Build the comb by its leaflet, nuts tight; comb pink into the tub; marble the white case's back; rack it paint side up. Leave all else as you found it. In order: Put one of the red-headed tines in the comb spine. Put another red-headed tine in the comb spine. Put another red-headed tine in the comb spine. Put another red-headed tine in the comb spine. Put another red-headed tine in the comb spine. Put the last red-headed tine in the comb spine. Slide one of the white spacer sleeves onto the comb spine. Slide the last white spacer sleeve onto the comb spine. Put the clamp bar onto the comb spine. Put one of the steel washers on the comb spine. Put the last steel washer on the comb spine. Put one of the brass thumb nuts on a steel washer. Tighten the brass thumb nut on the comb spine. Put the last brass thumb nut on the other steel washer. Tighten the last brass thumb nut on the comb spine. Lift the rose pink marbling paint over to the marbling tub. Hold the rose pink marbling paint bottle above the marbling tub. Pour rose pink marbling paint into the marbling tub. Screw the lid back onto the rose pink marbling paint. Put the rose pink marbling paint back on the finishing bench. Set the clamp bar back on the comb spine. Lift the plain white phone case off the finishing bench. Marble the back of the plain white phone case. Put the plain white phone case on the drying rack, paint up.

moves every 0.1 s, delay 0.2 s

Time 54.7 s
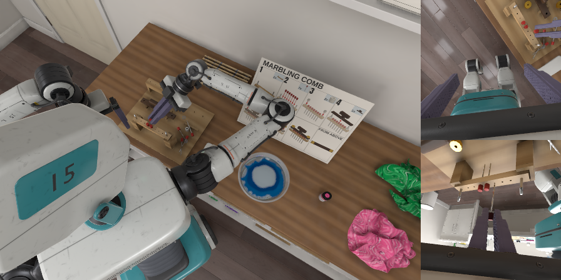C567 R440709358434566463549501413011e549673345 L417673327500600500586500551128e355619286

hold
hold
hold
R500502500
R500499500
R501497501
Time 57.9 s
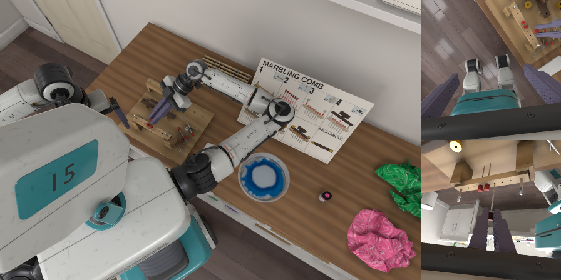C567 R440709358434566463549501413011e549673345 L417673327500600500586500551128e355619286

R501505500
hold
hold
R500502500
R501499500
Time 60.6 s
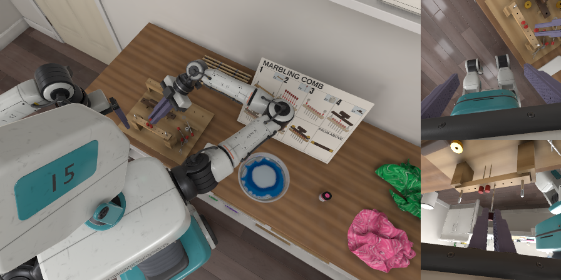C567 R440710359434565463549501413011e549674345 L417673327500600500586500551128e355619286

R504500501
R503504501
R501505501
R500505500
hold
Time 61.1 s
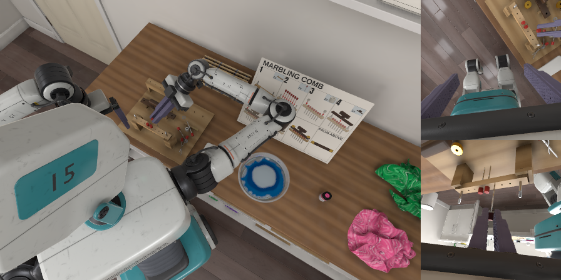C567 R442710359434565463549501413011e550673344 L417673327500600500586500551128e355619286

hold
hold
R500505500
R500510500
R500516500
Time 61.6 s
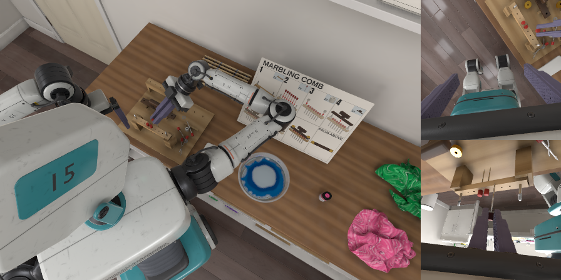C567 R442711359434565463549501413011e550673344 L417673327500600500586500551128e355619286

R500521500
R500521500
R500518500500500500506
R500512499
R500507498
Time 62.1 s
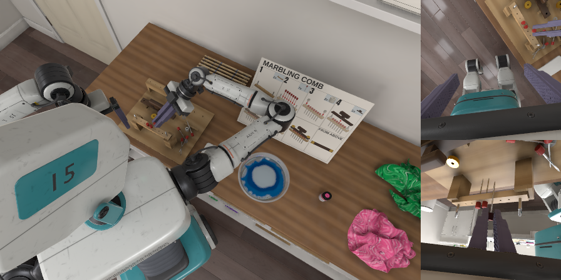C567 R442720359434565463549501413011e550674344 L417673327500600500586500551128e355619286

hold
hold
hold
hold
hold
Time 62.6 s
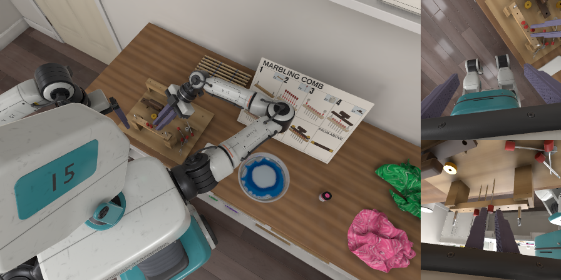C567 R442724359434565463549501413017e550674344 L417673327500600500586500551128e355619286

R499501500
R498502500
R498503500
R499503501
hold
R500500500
R500500500500500500496
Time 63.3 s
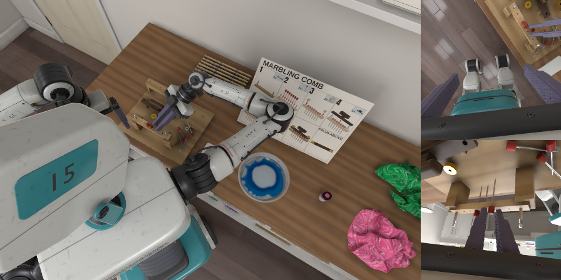C567 R441725359434565463549501413017e550675345 L417673327500600500586500551128e355619286

R500500500
hold
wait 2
R500500500500500500497
hold
R500500500500500500497
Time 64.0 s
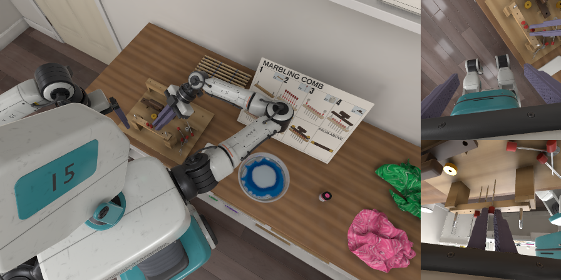C567 R441725359434565463549501413013e550675345 L417673327500600500586500551128e355619286

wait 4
R500497501
R501492501
R501484501
R500477501
R500471500e500493501
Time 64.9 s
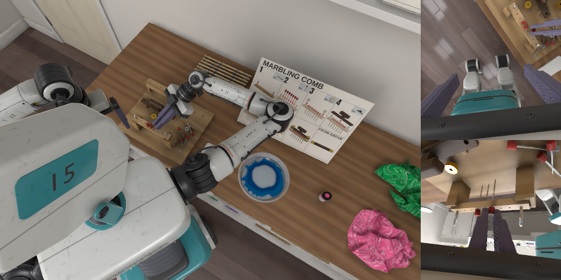C567 R441723360434565463549501413011e550675345 L417673327500600500586500551128e355619286

R499469499
R497473496
R495480493
R494489492500499500500
R495496493
